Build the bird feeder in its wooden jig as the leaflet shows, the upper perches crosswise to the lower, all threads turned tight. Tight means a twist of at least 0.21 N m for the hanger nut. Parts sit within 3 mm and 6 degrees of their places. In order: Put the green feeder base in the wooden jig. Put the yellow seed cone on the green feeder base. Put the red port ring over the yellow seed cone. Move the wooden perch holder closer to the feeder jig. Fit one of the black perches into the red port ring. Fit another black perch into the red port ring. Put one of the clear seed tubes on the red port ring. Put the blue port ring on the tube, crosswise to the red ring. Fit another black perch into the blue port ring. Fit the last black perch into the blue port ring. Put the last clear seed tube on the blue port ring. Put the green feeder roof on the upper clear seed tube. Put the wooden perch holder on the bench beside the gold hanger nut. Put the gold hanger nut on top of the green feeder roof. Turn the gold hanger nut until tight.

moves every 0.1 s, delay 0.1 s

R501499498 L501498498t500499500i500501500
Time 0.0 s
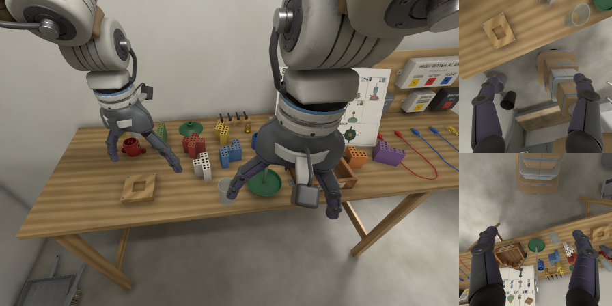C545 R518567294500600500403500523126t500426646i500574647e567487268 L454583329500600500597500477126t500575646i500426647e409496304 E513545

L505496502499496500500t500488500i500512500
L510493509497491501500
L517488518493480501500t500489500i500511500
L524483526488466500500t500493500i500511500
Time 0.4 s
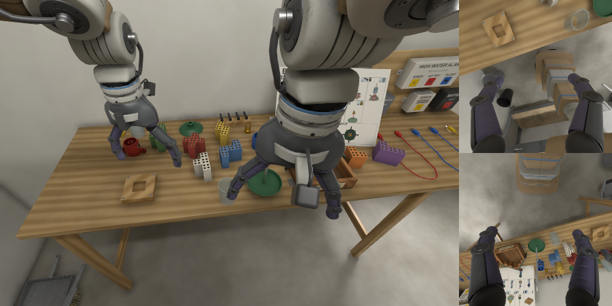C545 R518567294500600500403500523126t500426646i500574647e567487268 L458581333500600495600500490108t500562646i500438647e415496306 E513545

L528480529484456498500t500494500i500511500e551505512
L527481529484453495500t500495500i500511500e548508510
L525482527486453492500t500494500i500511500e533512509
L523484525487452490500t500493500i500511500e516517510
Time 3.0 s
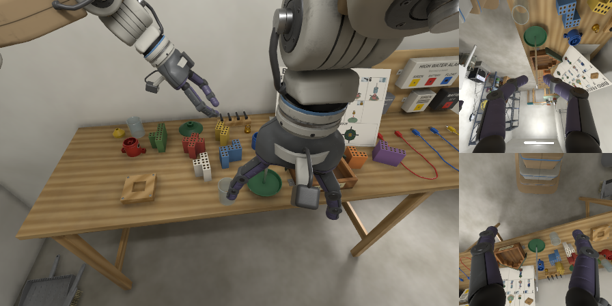C545 R518567294500600500403500523126t500426646i500574647e567487268 L491570361562579501498500600025t500522646i500480647e414518316 E513545

hold
L505504499
L510511499
L520523499
L528533499
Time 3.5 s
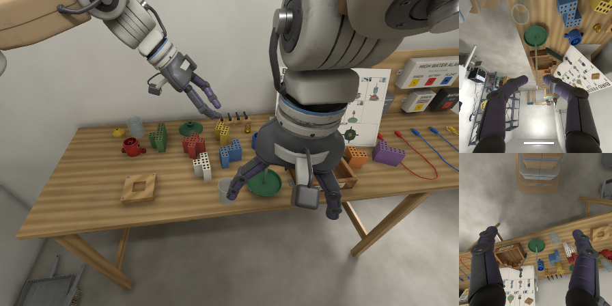C545 R518567294500600500403500523126t500426646i500574647e567487268 L493573362562579501498500600025t500522646i500480647e416521317 E513545

L534542499
L536544499500499500500
L538546499
L538547500
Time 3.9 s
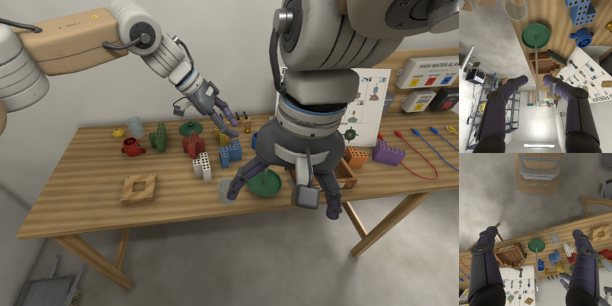C545 R518567294500600500403500523126t500426646i500574647e567487268 L507591362561579501498501600025t500522646i500479647e428532320 E513545

L537545500
L536544500
L532539499
L526532499
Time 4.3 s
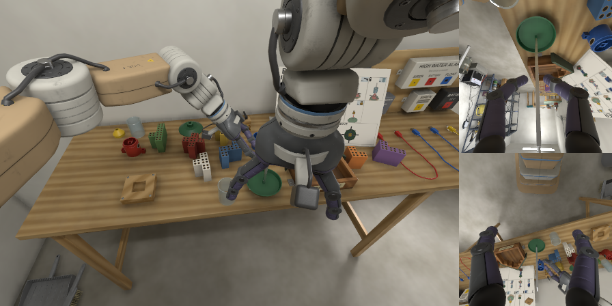C545 R518567294500600500403500523126t500426646i500574647e566487268 L522610362561579501498501600025t500522646i500479647e444542319 E513545

L519523499
L514515499t500494500i500506500
L507506499
Lt500494500i500506500
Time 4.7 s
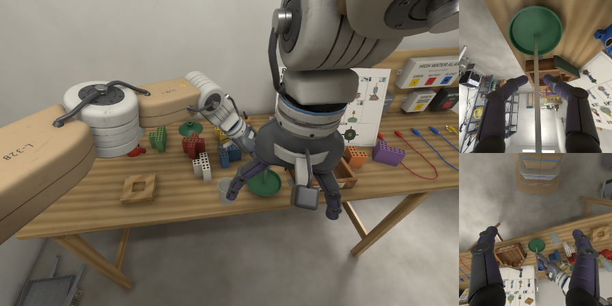C545 R518567294500600500403500523126t500426646i500574647e566487268 L529619362561579501498501600020t500519646i500482647e455547316 E513545

Lt500494500i500506500
Lt500494500i500506500
Lt500494500i500506500
Lt500494500i500506500
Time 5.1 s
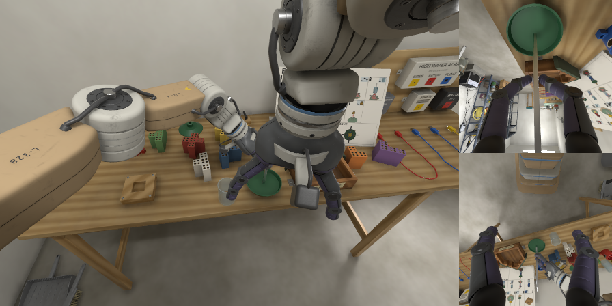C545 R518567294500600500403500523126t500426646i500574647e566487268 L529619363561579501497500600006t500511646i500488647e455547316 E513545

Lt500495498i500508497
Lt500487493i500520489
Lt500479487i500531480
Lt500477486i500533478
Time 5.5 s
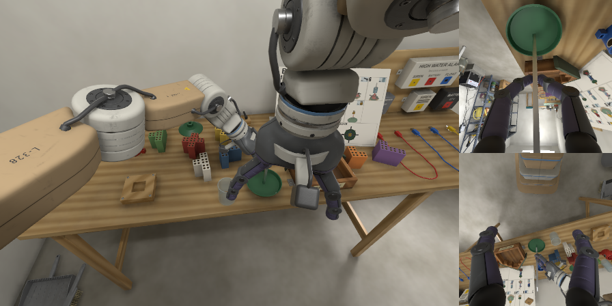C545 R518567294500600500403500523126t500426646i500574647e566487268 L529619363561579501497500600002t500510646i500491647e455547316 E513545

Lt500477487i500533479
L499498497
hold
hold
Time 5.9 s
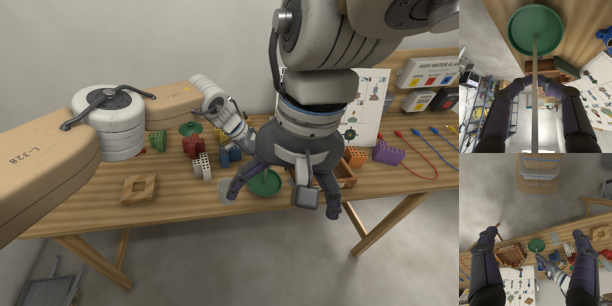C545 R518567294500600500403500523126t500426646i500574647e566487268 L529619363561579502497500600001t500509645i500491646e455547316 E513545

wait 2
L498498497
hold
L498498497
hold
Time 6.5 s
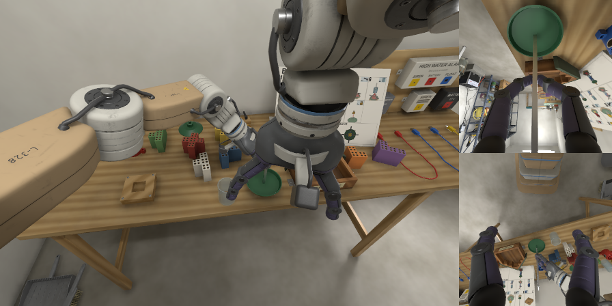C545 R518567294500600500403500523126t500426646i500574647e566487268 L529619363561579501497500600001t500509645i500491646e454547316 E513545

hold
L499491497
L499481497
L495468497
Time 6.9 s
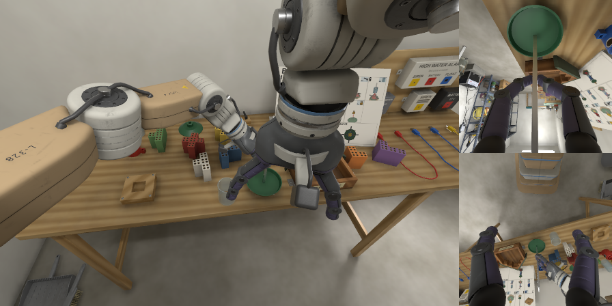C545 R518567294500600500403500523126t500426646i500574647e566487268 L529616362561579502497500600001t500509645i500491646e452545317 E513545

L490460496
L479453496
L469449496500499500500
L460451496
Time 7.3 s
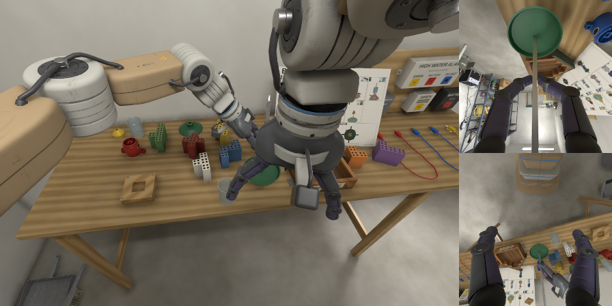C545 R518567294500600500403500523126t500426646i500574647e566487268 L521598362561579503496499600001t500509645i500491646e439535320 E513545

L454456495499499500500
L448465495
L442472495499499500500e451484492
L439482495
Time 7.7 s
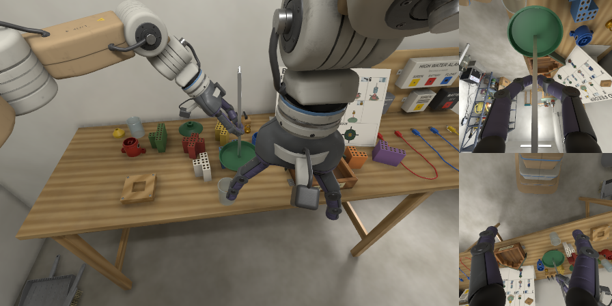C545 R518567294500600500403500523126t500426646i500574647e567487268 L500583361562579504494499600001t500509645i500491646e418527319 E513545

L438491494499499500500
L436499495
L436505495500499501500
L438512495500498501500
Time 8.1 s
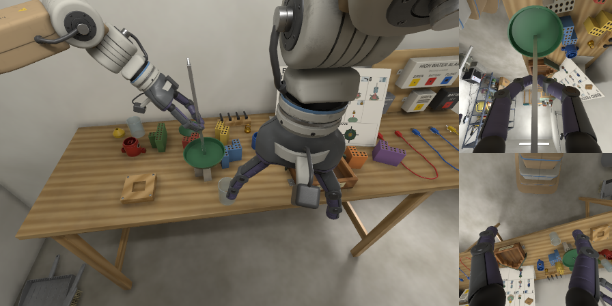C545 R518567294500600500403500523126t500426646i500574647e567487268 L475582360562579505493499600001t500509645i500491646e398527312 E513545

L439517495
L442521495499499500500
L443524496500499500500
L444528495500499500500
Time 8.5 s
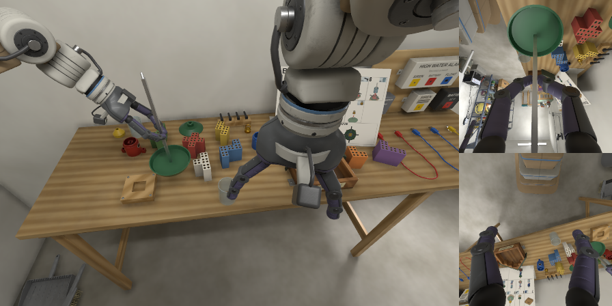C545 R518567294500600500403500523126t500426646i500574647e567487268 L450591360562579506490500600001t500509645i500491646e385532304 E513545

L445530495
L449531496500499501500
L456529497
L468524497500499501500
